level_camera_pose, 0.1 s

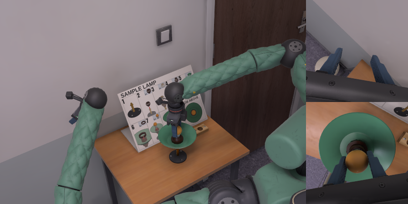R 30 1054 1148, 0 100 -1, 37 0 93, 43. L -392 934 1147, -56 71 42, 46 -15 87, 63. Camera 1220, -4 61 79, 100 7 0
R507763537500600499537500593043 L402734537444571542546485587063

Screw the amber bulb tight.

R507764537500600499578500563034
